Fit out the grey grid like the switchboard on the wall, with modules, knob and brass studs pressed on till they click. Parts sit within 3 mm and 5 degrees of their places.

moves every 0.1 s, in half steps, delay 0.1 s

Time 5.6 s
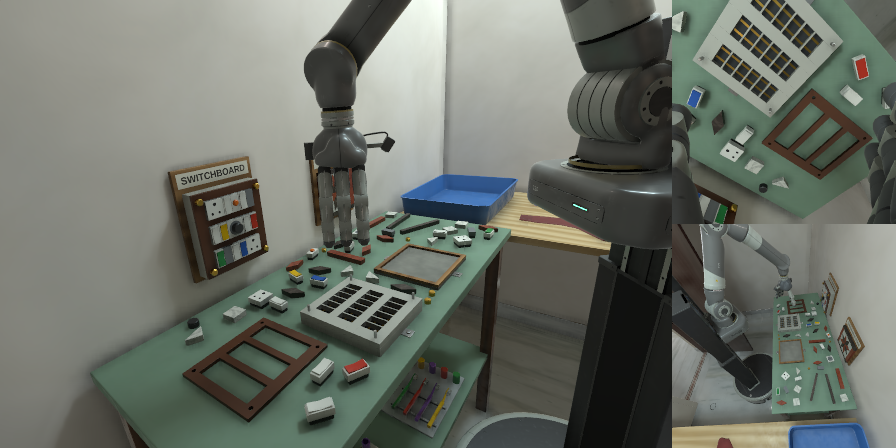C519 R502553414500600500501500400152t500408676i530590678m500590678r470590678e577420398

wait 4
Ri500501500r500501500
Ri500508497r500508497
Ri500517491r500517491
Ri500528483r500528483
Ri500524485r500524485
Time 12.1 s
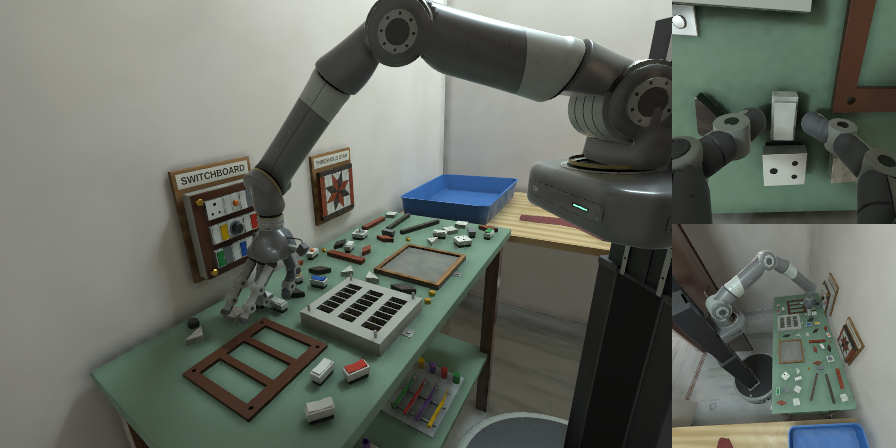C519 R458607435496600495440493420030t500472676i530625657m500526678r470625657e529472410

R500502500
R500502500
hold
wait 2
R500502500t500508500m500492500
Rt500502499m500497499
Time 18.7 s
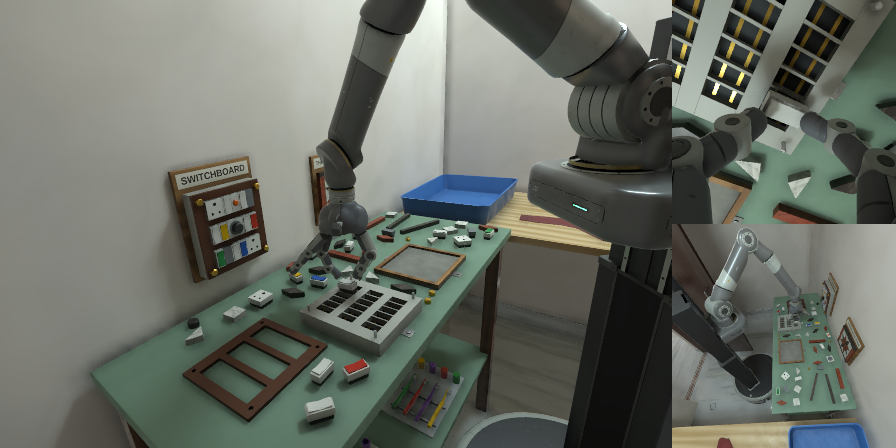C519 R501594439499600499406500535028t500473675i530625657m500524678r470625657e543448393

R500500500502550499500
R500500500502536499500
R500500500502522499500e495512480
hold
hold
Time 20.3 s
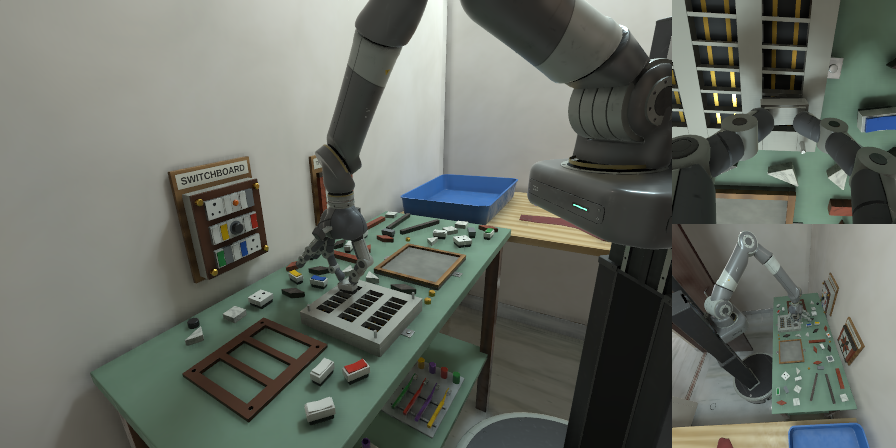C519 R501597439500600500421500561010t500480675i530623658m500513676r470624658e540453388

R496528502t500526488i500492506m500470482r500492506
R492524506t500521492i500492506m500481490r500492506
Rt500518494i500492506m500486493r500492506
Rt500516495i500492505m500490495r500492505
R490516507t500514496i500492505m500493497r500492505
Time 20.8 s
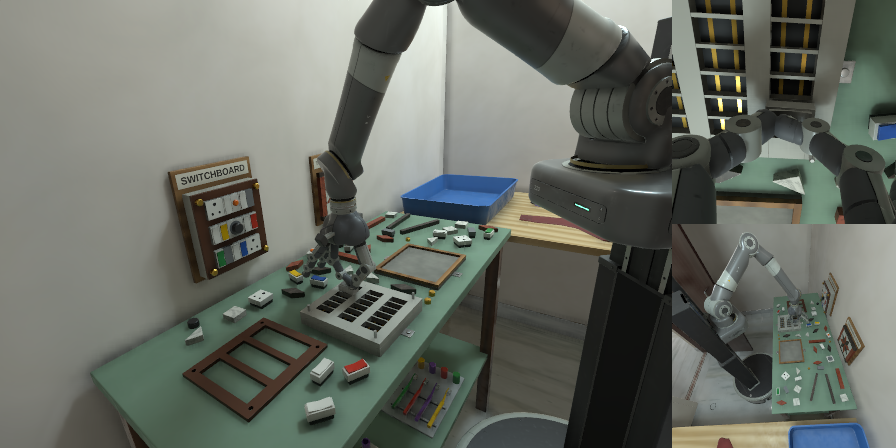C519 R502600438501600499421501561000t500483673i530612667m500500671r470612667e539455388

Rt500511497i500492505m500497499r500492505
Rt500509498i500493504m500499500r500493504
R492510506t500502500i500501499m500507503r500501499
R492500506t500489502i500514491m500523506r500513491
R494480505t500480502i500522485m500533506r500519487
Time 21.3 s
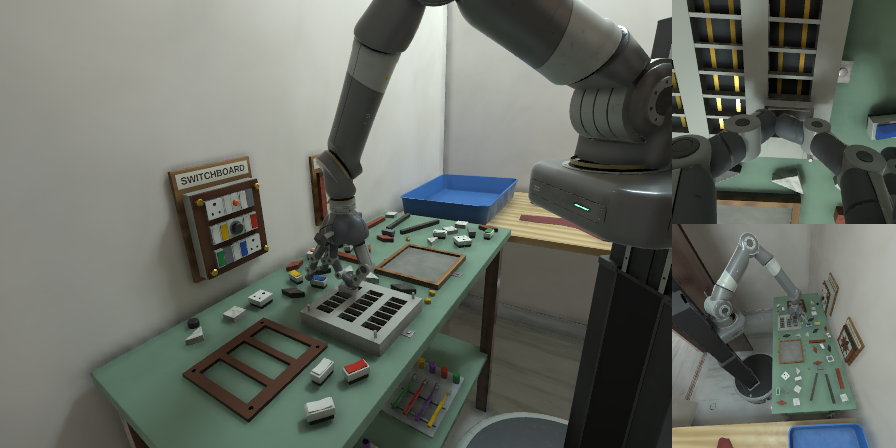C519 R502599438501600499421501561000t500482674i530604672m500504672r470604672e539454388

R498460505t500479501i500517488m500533505r500516489
R518444514501496502500t500485501i500510492r500511492
R538442528500490500500t500493500m500508500e534452510
R561458548500486500500m500501500e531456532
R579480561500482500500e529460555
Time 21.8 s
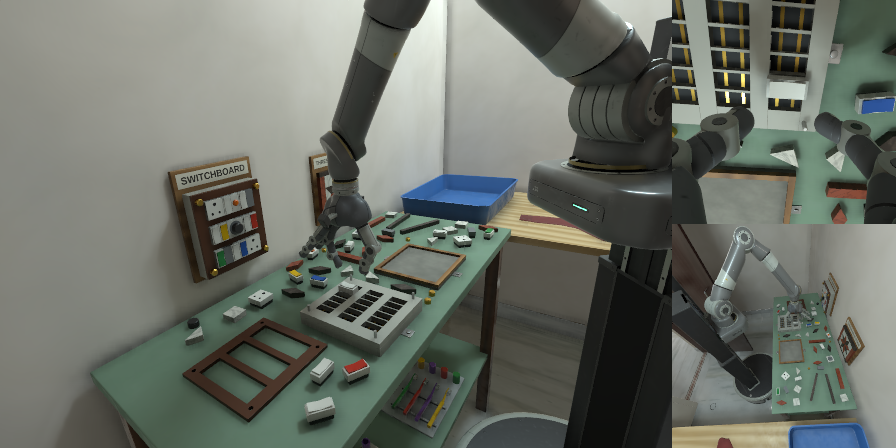C519 R507587443499600500418499557053t500461676i530624657m500538678r470624658e547443391

R591492571500480500500e525466570
R592498573498480501500e525472573
R592500573500480500500e526476576
R593500570500478500500e528478575
R593500570500478500500
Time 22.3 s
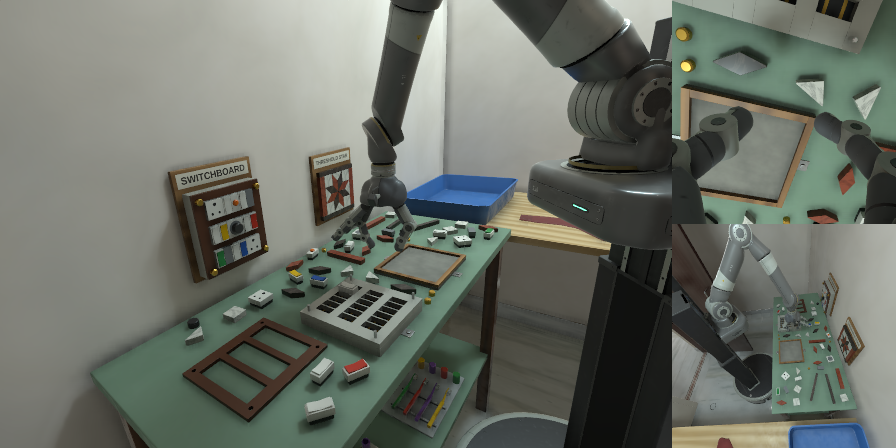C519 R532586463498600500408499540053t500461676i530625657m500537678r470624658e555435412

R593500570500480500500
R592500573501480502500
R593500572501480502500
R593500572502480499500
R590500570502480499500
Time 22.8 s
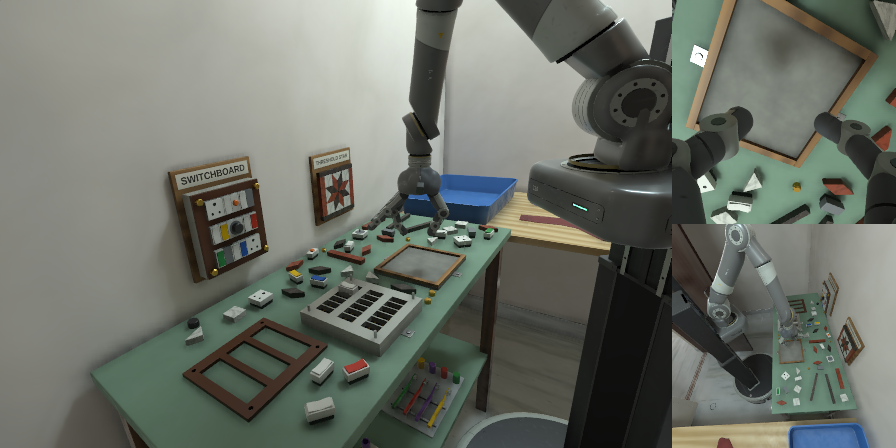C519 R558586483497600499402497520053t500461676i530625657m500537678r470624658e567432434

R590500570500480500500e541504565
R593500572501480502500e542506564
R592502573501480502500e546508562
R589502568502480499500
R581506561502482499500
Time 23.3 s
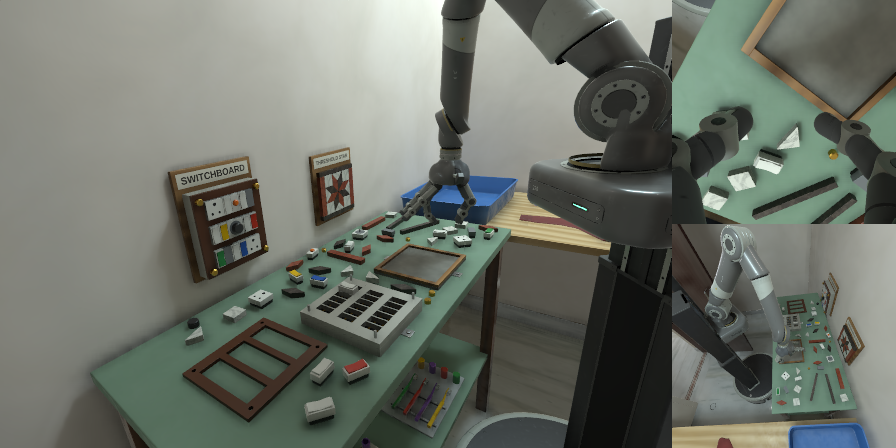C519 R583586502496600499400496500053t500461676i530625657m500537678r470624658e580434452

R568514551501484502500
R546526535500490500500
R525534519502494499500
R506530508
R501520502
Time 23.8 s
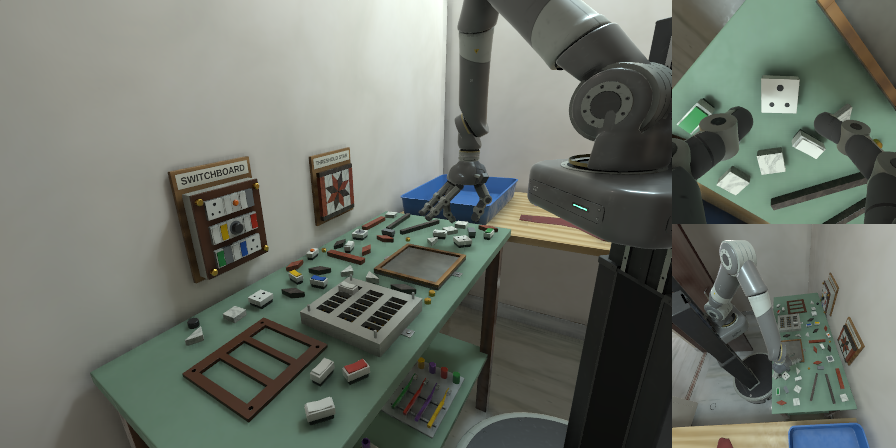C519 R597592513496600499401496489053t500461676i530625657m500537678r470624658e586439463

R500510500
hold
hold
hold
R500506500
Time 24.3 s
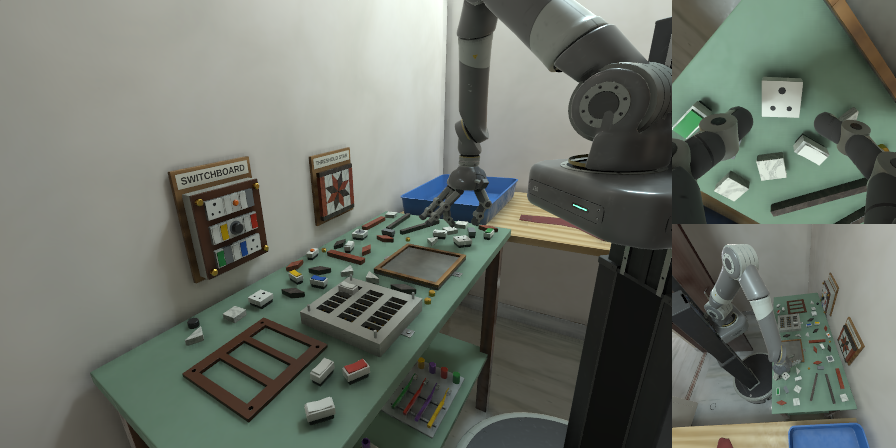C519 R597594513496600500401496489053t500461676i530625657m500537678r470624658e586440464

R501514502
R501528502
R499538503
R499544503
R501542502
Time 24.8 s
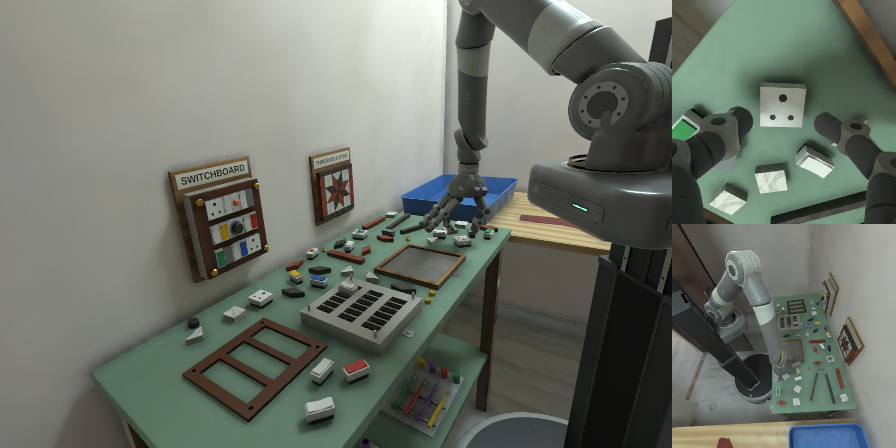C519 R597602513496600499401496489053t500461676i530625657m500537678r470624658e587446470

R499532498
R500518500
R498506501
R500502500
hold
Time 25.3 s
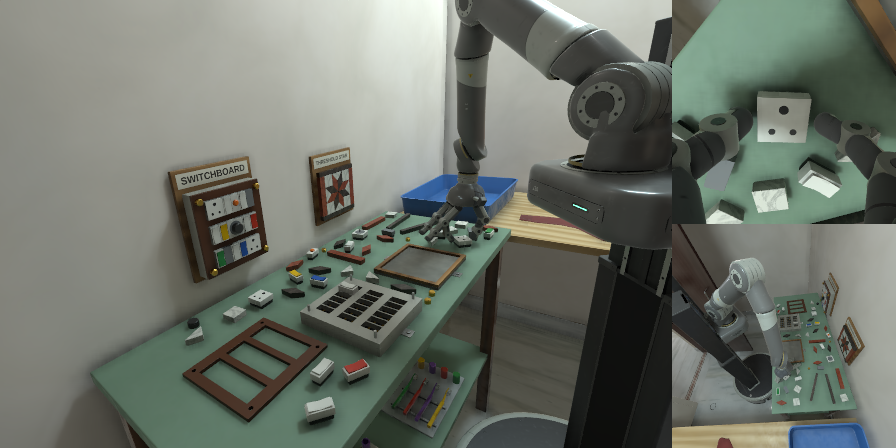C519 R597607513496600500401496489053t500461676i530625657m500537678r470624658e588449473

hold
Rt500504500m500496500
Rt500507500m500494500
Rt500503499i500499501m500495499r500500499
Rt500502500i500499500m500498500r500501499
Rt500504500m500496500
Ri500501499
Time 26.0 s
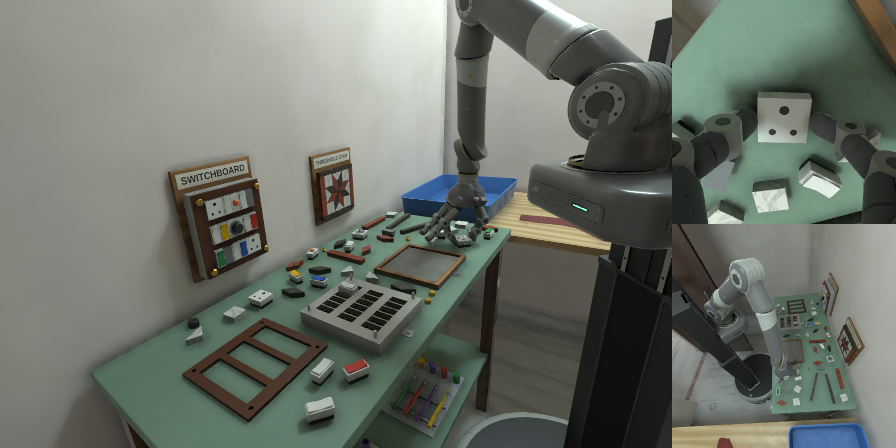C519 R597607513496600500401496489044t500465675i530623658m500532678r470621660e588449473

Rt500499500m500500501
Rt500503499i500498502m500493498r500501499
Rt500508498i500493506m500485496r500497502
Rt500512497i500493506m500481494r500493506
Rt500512497i500492506r500492507
R500502500t500514496i500492506m500482494r500494505
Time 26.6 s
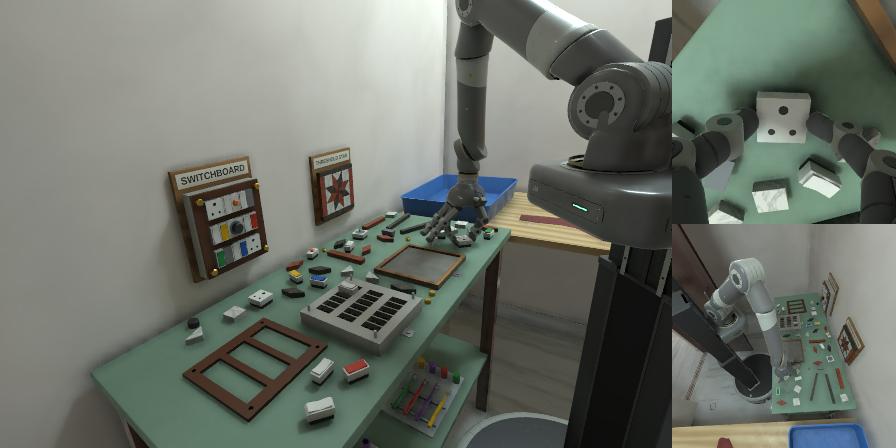C519 R597607513496600500401496489040t500466676i530619662m500529678r470616665e588449473

Ri500492506r500495504e491504500
R500504500t500513497i500492505r500496503
Ri500492505
R500496500i500492505r500498501
R500486500i500492505m500481495
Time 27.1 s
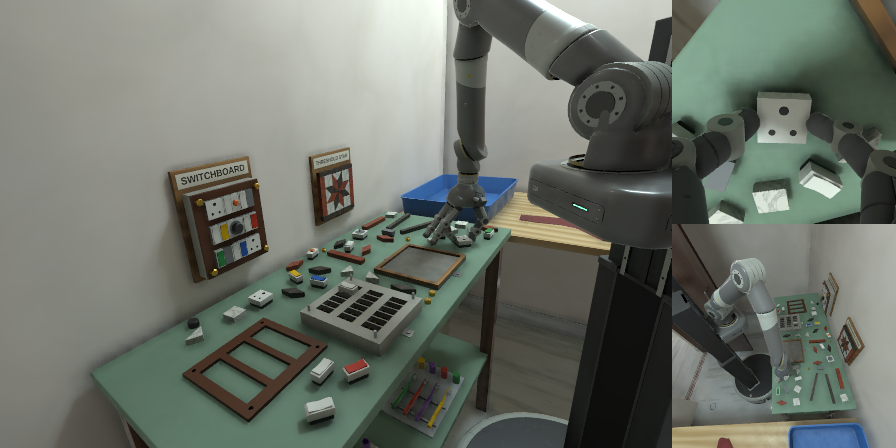C519 R597607513496600500401496489039t500467675i530607670m500530677r470609669e587449473

R500468500i500492505
R501450497500502500500i500493504r500497502
R498434496500504500500m500481494r500495503
R488424488500508500500
R463434469499522498500
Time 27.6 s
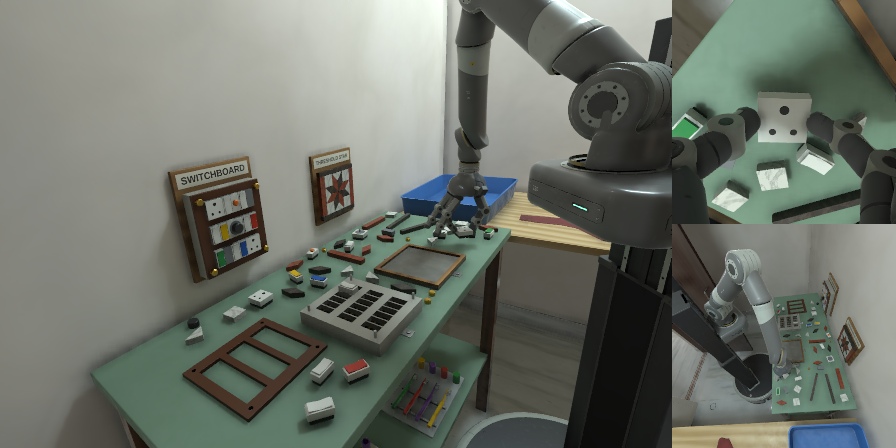C519 R596595513496600500400496492039t500467675i530598676m500530678r470605672e586439462

R439454448496538497500
R422476436496546497500r500498501
R418492433499548498500e436492429
R420500432499550498500
R420500432499550498500
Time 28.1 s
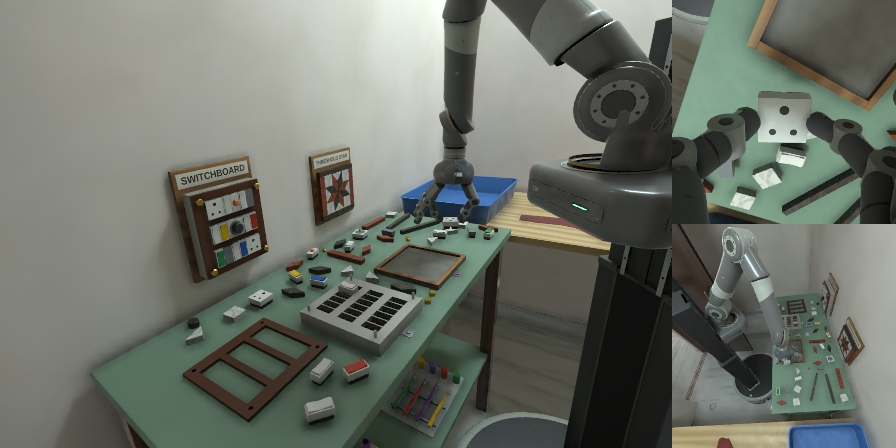C519 R578586498497600501405497530039t500467675i530597676m500530678r470602674e570434442

R420500432499550498500r500498501
R420500432497550499500
R419500431498548501500
R419500431500548500500
R419500431500550500500e454518407
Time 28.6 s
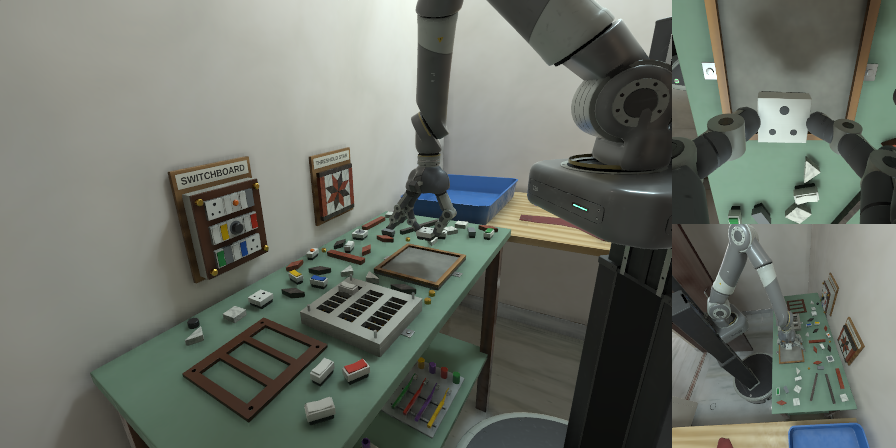C519 R555586479498600501430498571039t500467675i530597676m500530678r470600674e557435420

R418500433500550500500e457524403
R418500433500550500500e465526406
R420500432500550500500e472528407
R419500431500550500500e477530409
R419500431500550500500
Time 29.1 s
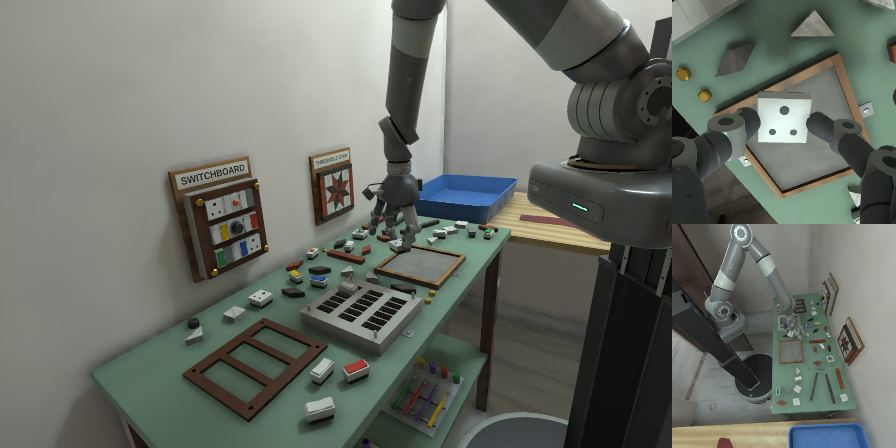C519 R533586460500600502471498596039t500467675i530597676m500530678r470600674e547443393

R420500432500550500500
R420502432500550500500
R420500432500550500500
R420500432500550500500
R420502432503548501500
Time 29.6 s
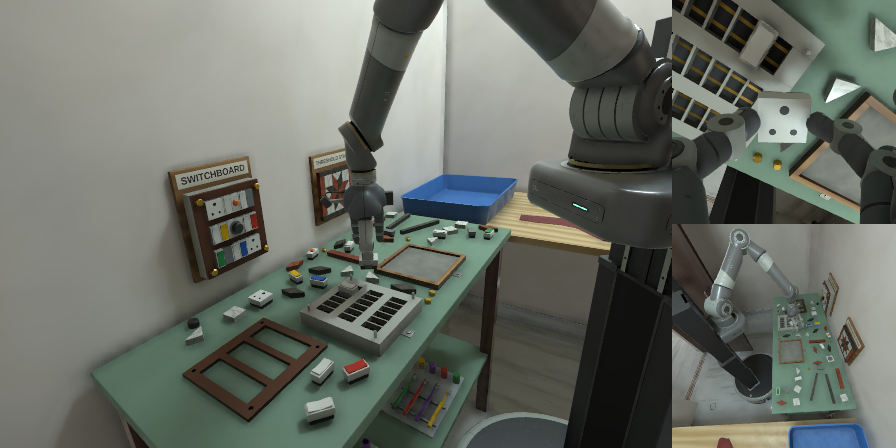C519 R510586441502600502519498598039t500467675i530597676m500530678r470600674e544455370

R422502436503548501500e497556430
R429506441501544502500
R440512449501538502500
R459522467501526502500
R475530481500516500500
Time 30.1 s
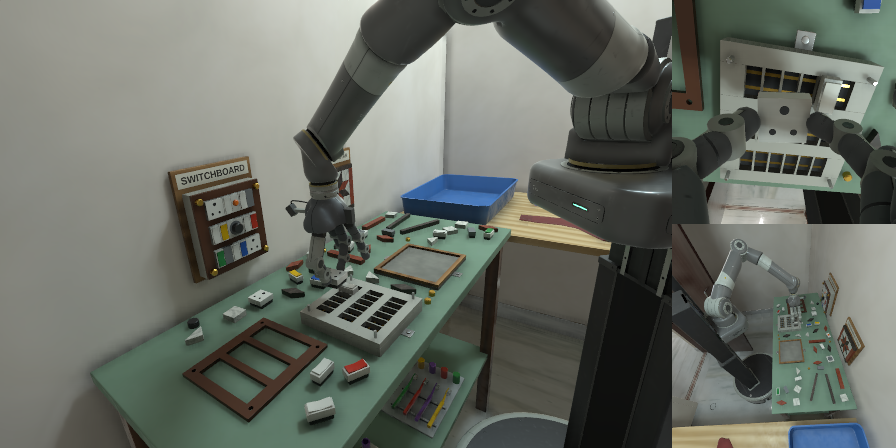C519 R491588425503600503557496582039t500467675i530597676m500530678r470600674e543469356

R488528490
R496520497
R501510502499500503500
hold
hold
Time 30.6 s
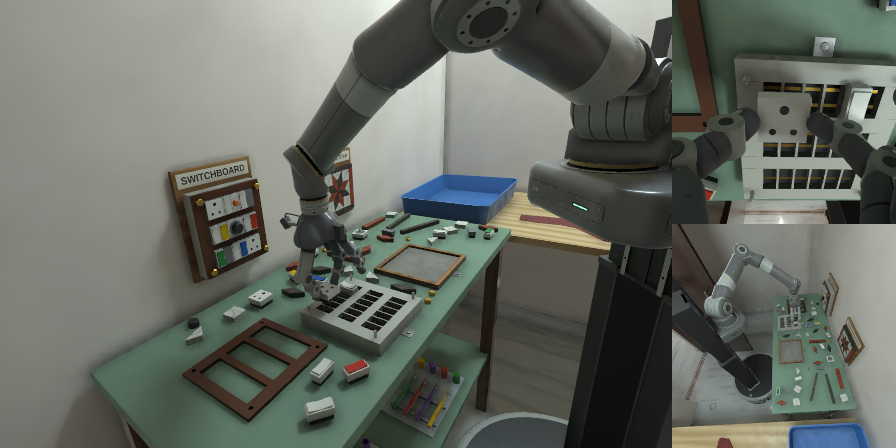C519 R489594423503600503561496579039t500467675i530597676m500530678r470600674e541472356

hold
R502502499
R502504499502500499500
R500510500
R499516498503500501500
R500522500
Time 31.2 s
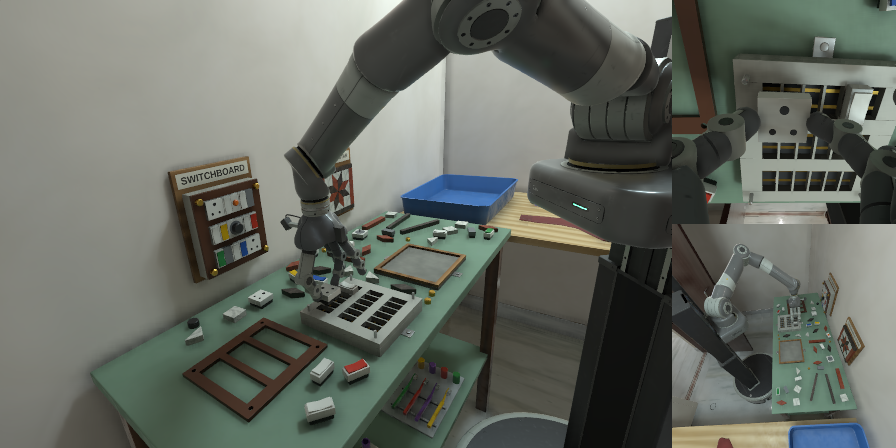C519 R489595423503600504561495579039t500467675i530597676m500530678r470600674e541474356

R502524499
R500522500
R498516501
R500510500
R502510499
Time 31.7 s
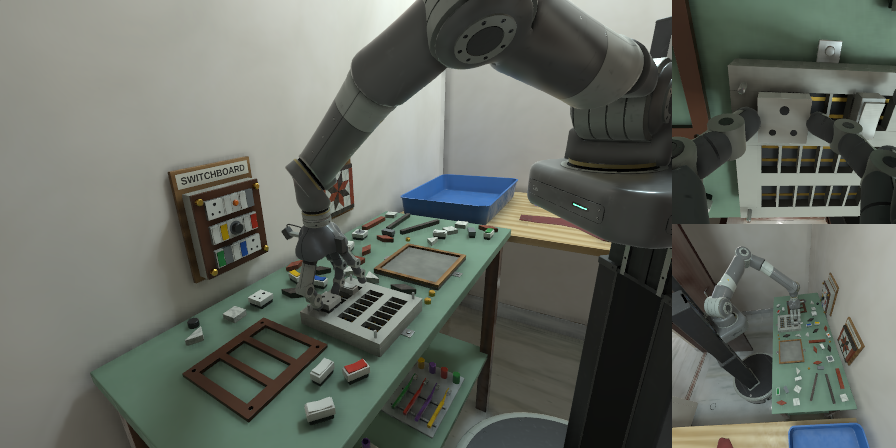C519 R489600423502600505561495579039t500468675i530597676m500530678r470600674e540477356

R500510500
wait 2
Rt500509498m500485496r500499500
R500504500t500503499m500495499
R500502500t500499500m500501500r500501500
R499502498t500498500m500502500r500501500
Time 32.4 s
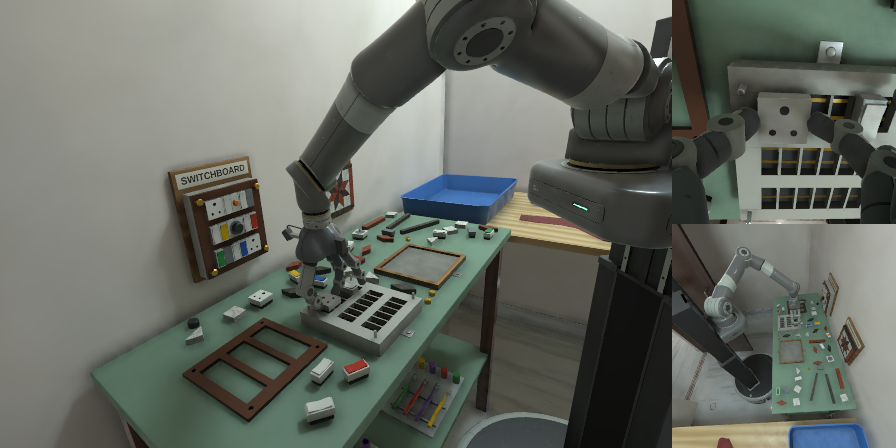C519 R489601423502600505561495579041t500467675i530597676m500531678r470600674e540477356

R499500498t500497500m500503500
Rt500497500
R499494498m500502500
R500488500m500501500
R501482502498500501500
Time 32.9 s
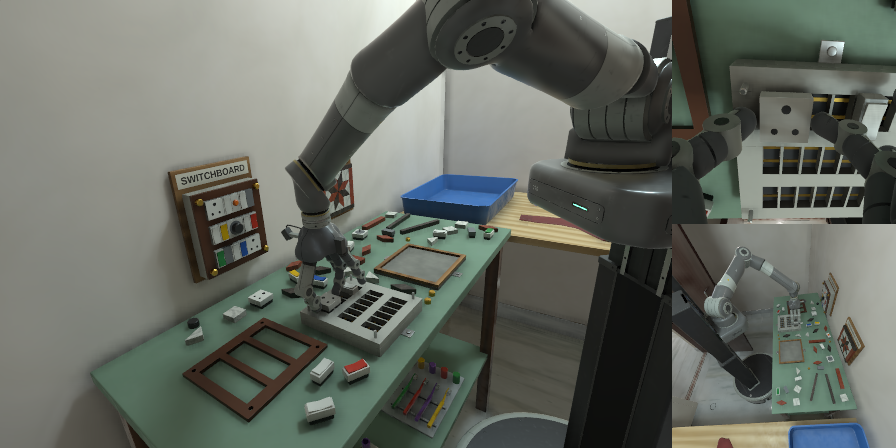C519 R489600422502600505561495579048t500464675i530597676m500534678r470600675e540476356

R501478502i500512493m500501500r500511493
R502480504495500503500t500499500i500520488r500517488
R504488503493500504500i500520487r500518488
R502496504495500503500i500513490r500514490
Ri500506495r500509493
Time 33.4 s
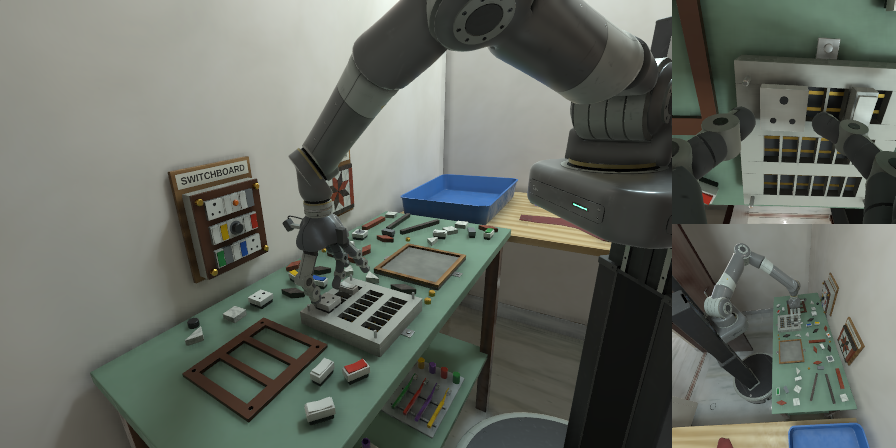C519 R489596423500600500561500579049t500463675i530616665m500535678r470619662e540472358

Ri500510492r500505496
Rr500503497
Rt500503500i500507494m500496500
Rt500511500m500488500
R500502500
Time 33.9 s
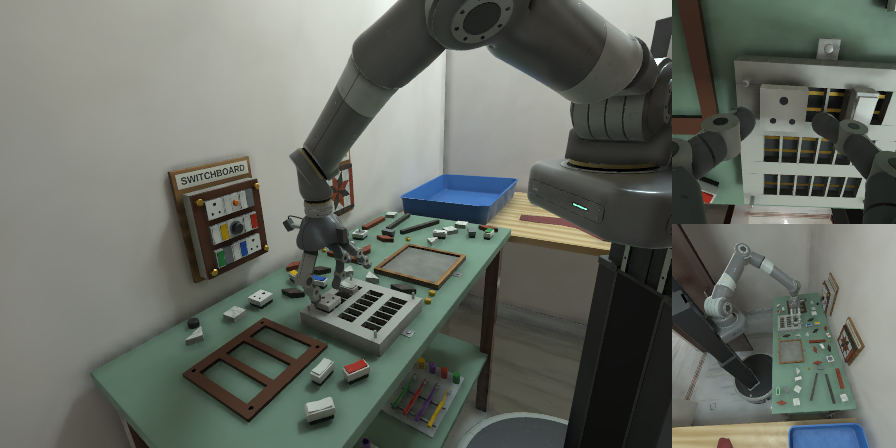C519 R489596423500600500561500579043t500465676i530625657m500532678r470624657e540472359

Rt500511500m500488500
R500502500t500506500m500495500
R500504500t500504500m500495500
Rt500504500
R500502500t500503499i500499501m500493498r500499501
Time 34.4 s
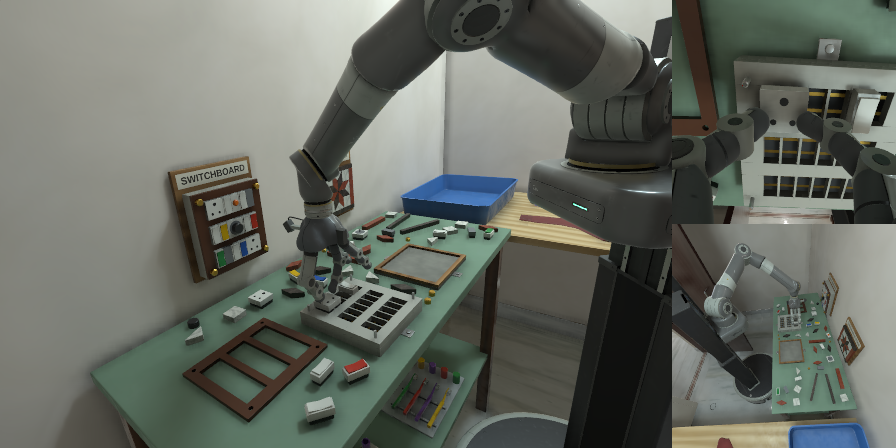C519 R489597423500600500561500579021t500476675i530625657m500520678r470624657e540472359

R502502499t500514495i500496503m500478491r500494505
R502504499t500503499i500499500m500495498r500500501
Rt500510497i500498502m500486495r500496504
R501504502t500495503i500503497m500513505r500504497
R501506502e497510499
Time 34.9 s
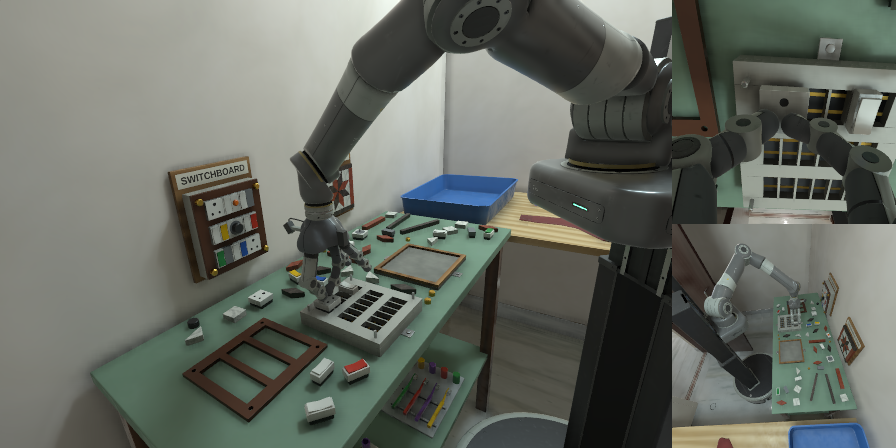C519 R489597423500600500561500579000t500484673i530624658m500507674r470622660e540473359

R500510500i500501499e496514497
R499514498
R500522500t500496502i500503497m500505502
R500528500t500495502i500504496m500506503
R500526500t500495502m500508504
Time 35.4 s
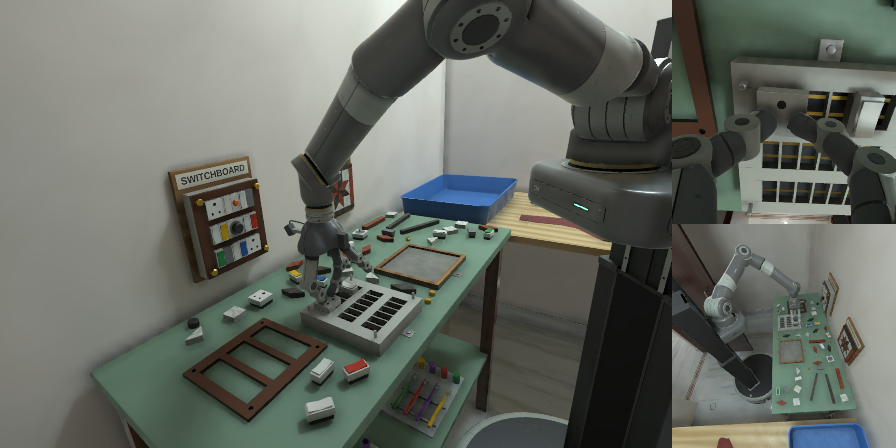C519 R489599423499600500561500579009t500483674i530621660m500515676r470625657e539475359

R500524500t500493503m500508504
hold
Rt500491504m500509504
Rt500490504
R500524500t500489504m500510504
R500522500t500484504m500516504
R500516500t500473504m500527504
R500506500t500465503m500534503
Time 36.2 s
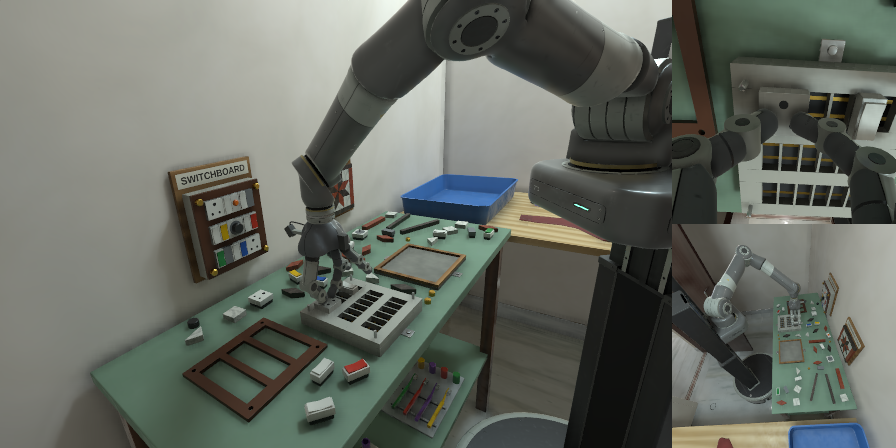C519 R489599423499600500561501579016t500480674i530621660m500519677r470625657e539474359

R499484498t500465502m500534502
R503460505502498499500t500491499m500531501
R504444518501482502500t500506499m500499499
R508446534501464502500t500512499m500487499
R510462553501448502500m500484500
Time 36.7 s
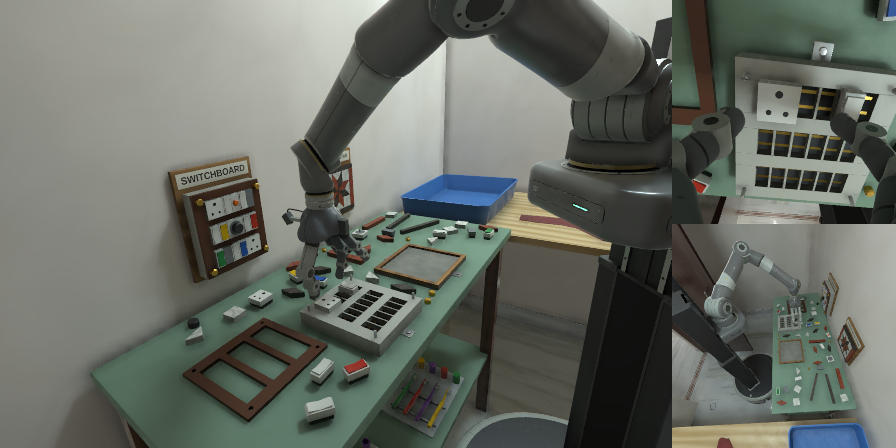C519 R490589427499600501549500587064t500458676i530621660m500545679r470625657e542465362

R513480563501438502500
R515490566502432504500e492466566
R513496567504430503500i500505496
R515498566504432503500
R513498567504432505500i500503497
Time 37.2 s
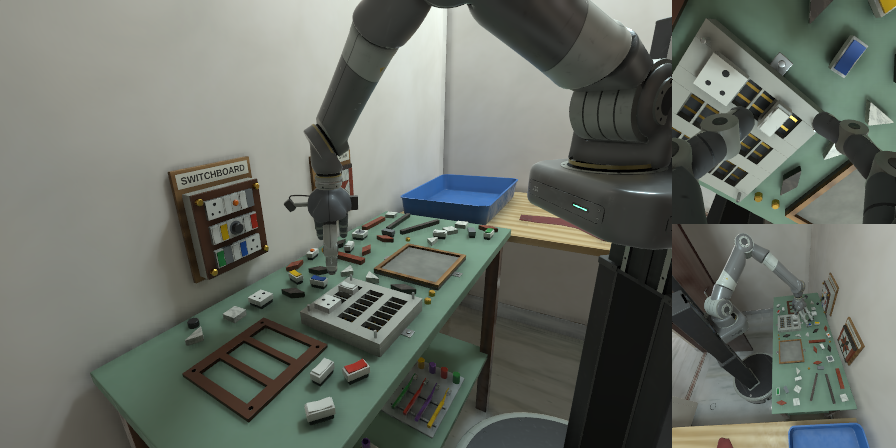C519 R493586445496600501487499599050t500462676i530624657m500536679r470625657e540455380

R516500568506430504500
R515500566506430504500
R514500564506432504500
R515500566506432504500e508484570
R515500566508432503500
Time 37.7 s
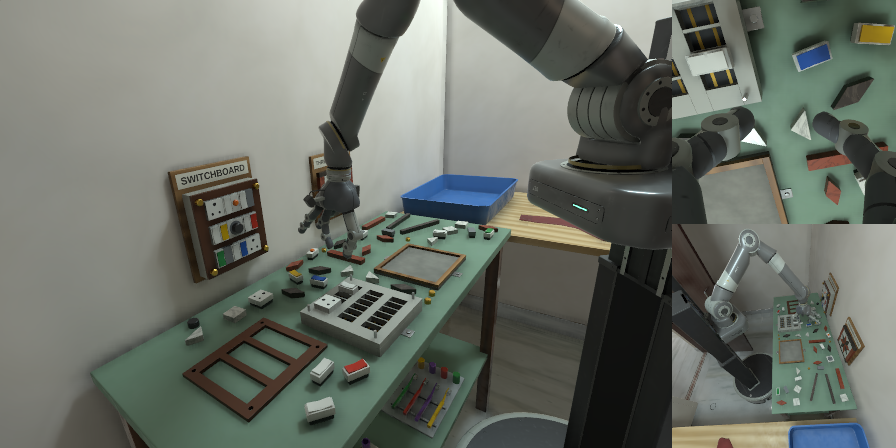C519 R497586463491600502428492569050t500462676i530625657m500536679r470625657e542449402

R513500567508432503500
R513500567508432503500
R515500566508432503500
R515498566510432502500
R515498566511432504500
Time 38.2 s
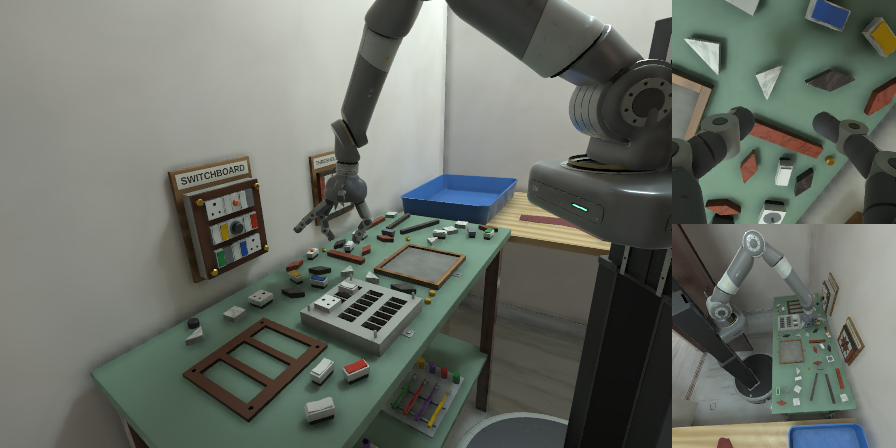C519 R501586482487599503401487509050t500462676i530625657m500536679r470625657e547446423

R515500566511432504500
R515500566513432503500
R513500567513432503500e525504559
R514500564512432501500e525508559
R514502564513434500500
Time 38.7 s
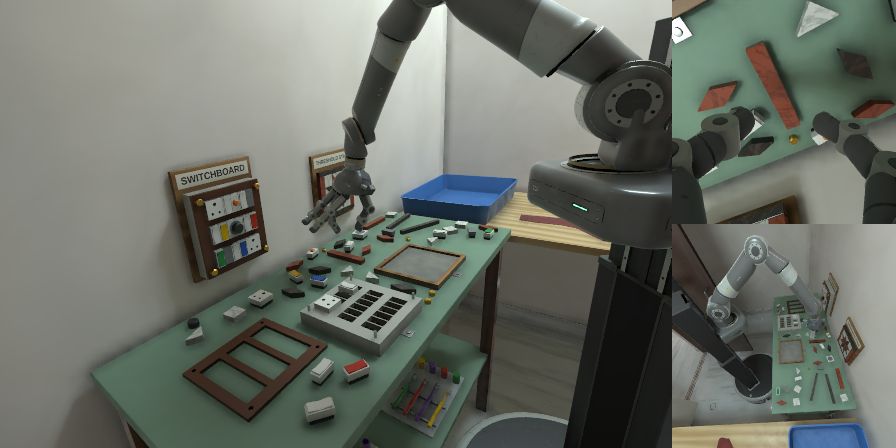C519 R505586500483599504418488444050t500462676i530625657m500536679r470625657e555446441

R514504565514436502500
R513508558513440503500
R511512550510448502500
R507522537507464501500
R502532521505480502500
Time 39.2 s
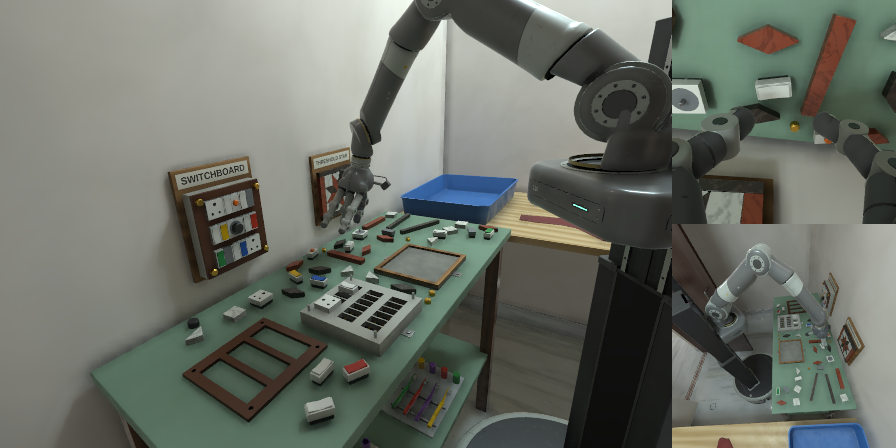C519 R508589515480598504456495410050t500462676i530625657m500535679r470625657e562451456

R500530509503490501500
R499522503
R498510501
hold
hold
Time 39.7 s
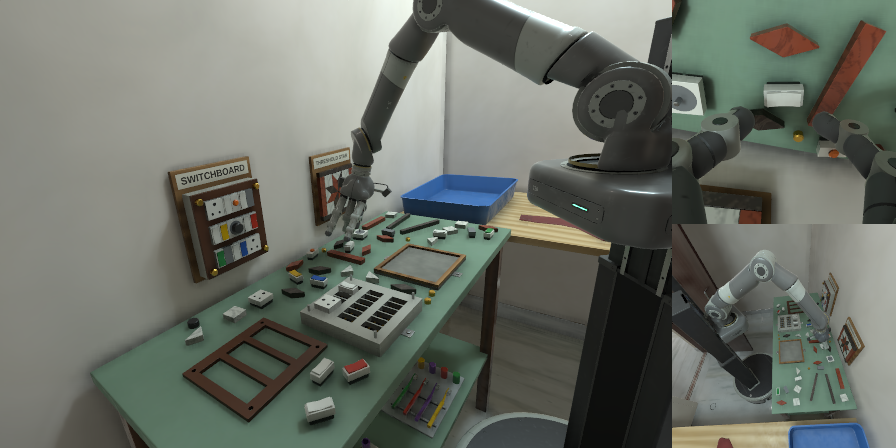C519 R508594517479598504461496408050t500462676i530625657m500535679r470625657e562454459

hold
R497506499
R496514500500498500500
R494528501500494500500
R491540504500492500500
R489544505501494502500
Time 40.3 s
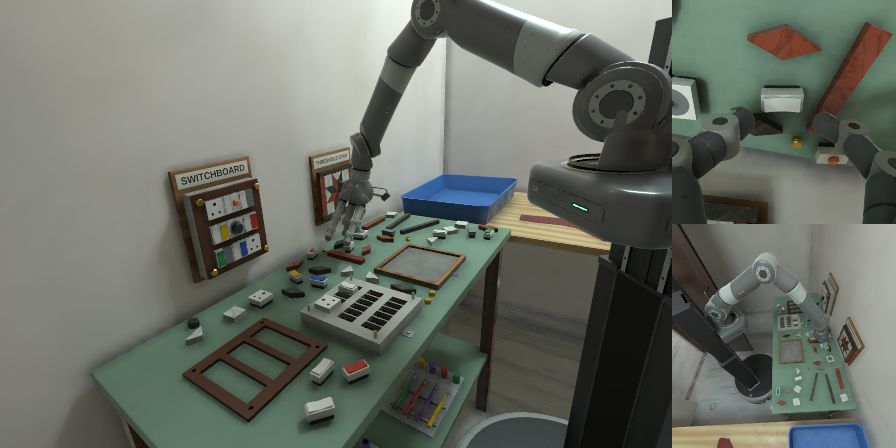C519 R506600517479598503464496407050t500462676i530625657m500535679r470625657e560459462

R492542502501496502500e485532510
R494530501e486524503
R495518498e493514504
R498508501e499506503
Re501500502
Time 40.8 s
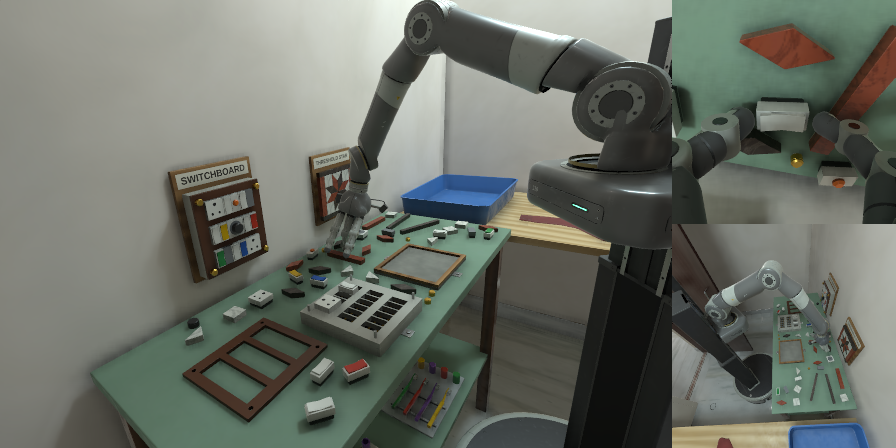C519 R505608517479598503466496406050t500462676i530625657m500535679r470625657e558464464

hold
hold
Rt500504500m500495499
Rt500505500m500494500
R502500499t500505500
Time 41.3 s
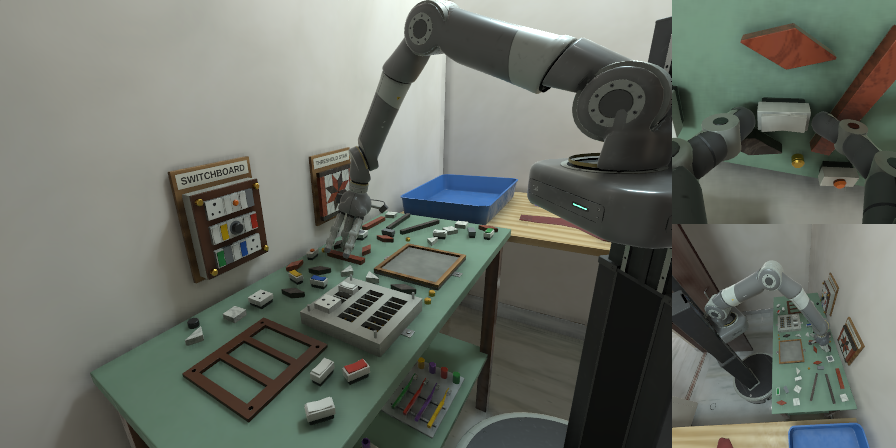C519 R505608517479598503466496406045t500465676i530625657m500532678r470625657e558464464

Rt500505500m500495500
Rt500502500i500499501m500495499
Rt500507498i500494505m500488496r500497503
Rt500511497i500493506m500481494r500493506
Rt500512496i500493506m500480493r500492507
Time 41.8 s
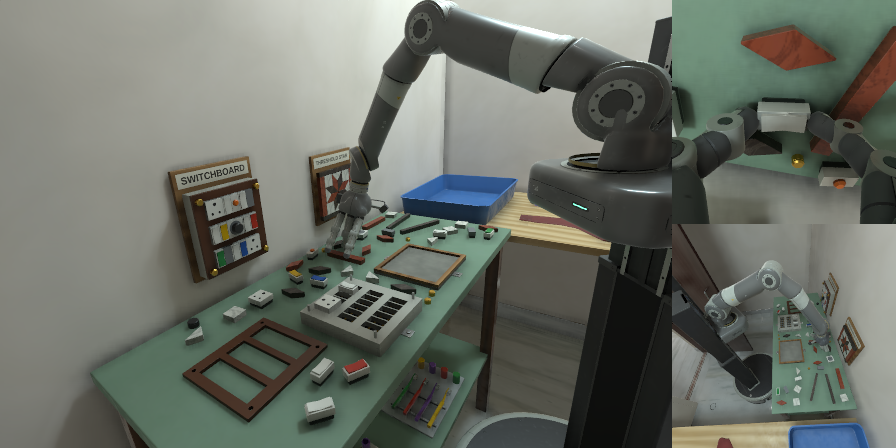C519 R505608517479598503466496406040t500467676i530621660m500530678r470622659e558464464

Rt500513496i500492506m500480494r500492506
R500500500i500492506r500492506
R500502500i500492506r500492506
Ri500492505r500492505
Ri500492505r500492505
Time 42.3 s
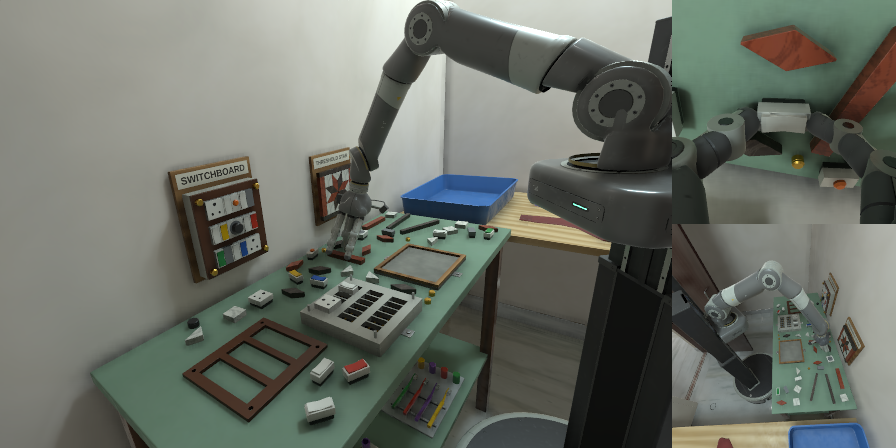C519 R505608517479598503466496406039t500467675i530610669m500530678r470610669e558464464

R500496500i500492505r500495503
R502484499i500492505r500494503
R506466499
R508448498i500496502r500495503
R505432493499504498500r500495502
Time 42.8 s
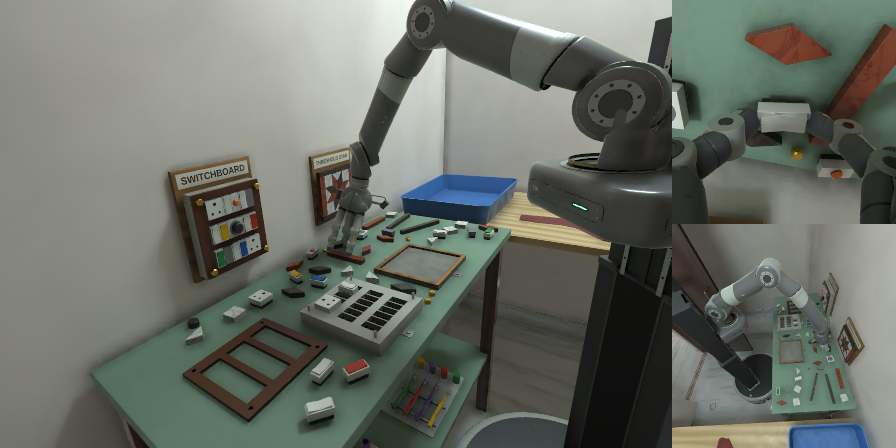C519 R506601517478598504466496406039t500467675i530600675m500530678r470601673e560459462

R499422480498512496500
R493434450497530495500i500499500
R490456420495546494500i500498500r500497501
R486478404495556494500
R485492401496560493500i500497501
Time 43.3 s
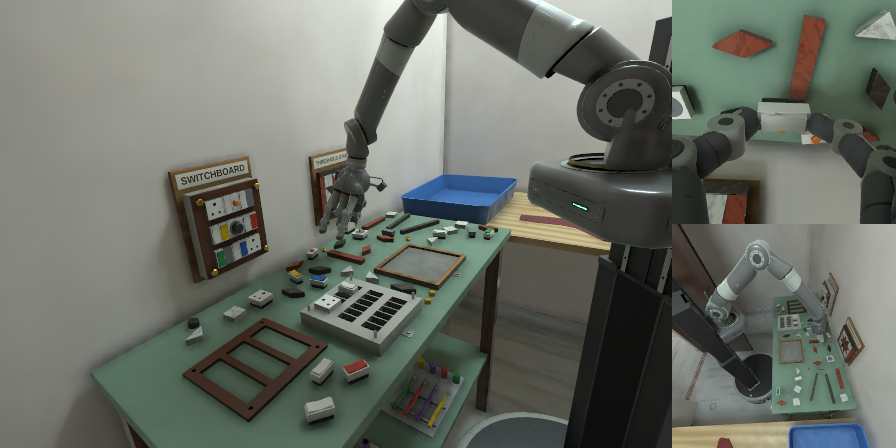C519 R504586502484598507437495423039t500467675i530597675m500530678r470596676e556446443

R485498401496560493500e453492390
R483500401497558495500e457500390
R485500401499558494500
R485500402500560496500
R485500402501560497500
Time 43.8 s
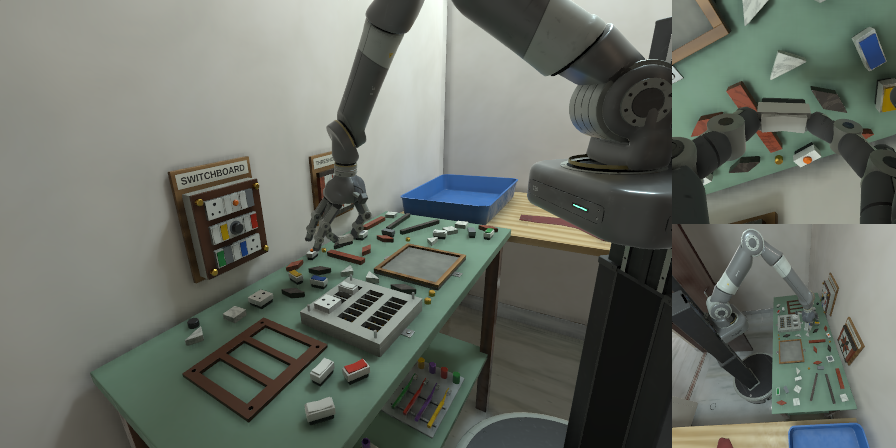C519 R500586474493599512405497470039t500467675i530595676m500530678r470595676e546445413

R485502402503560496500
R485502402503560496500e484528376
R485502401504558498500
R485502402506558499500
R486502404506558499500
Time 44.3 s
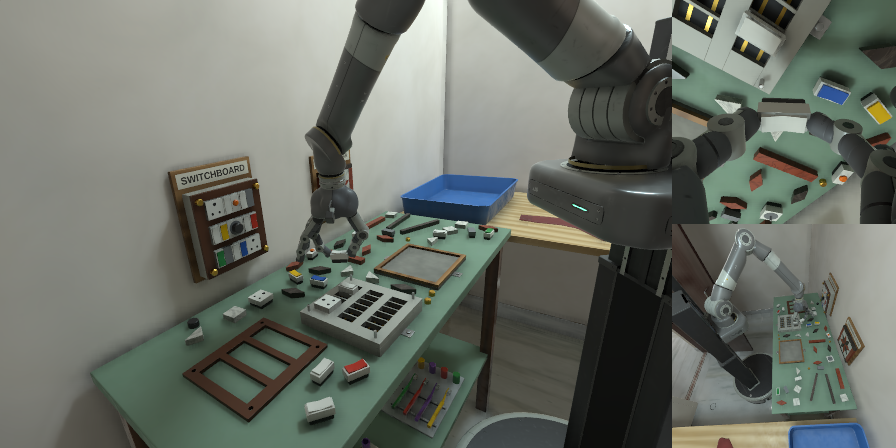C519 R496586447503599516404498527039t500467675i530595676m500530678r470595676e543452380

R486506413506552499500
R488512426506544499500
R492524448504532500500
R496532469503520501500e495540462
R497528486e493530481
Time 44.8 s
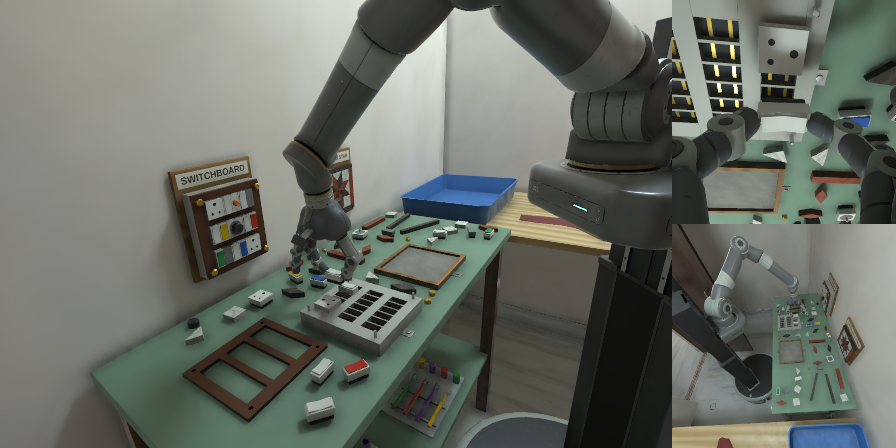C519 R494591430509598519420496560039t500467675i530595676m500530678r470595676e543464361

R498520496500502500500e494514496
R501510502e496504502
Re499500503
hold
hold
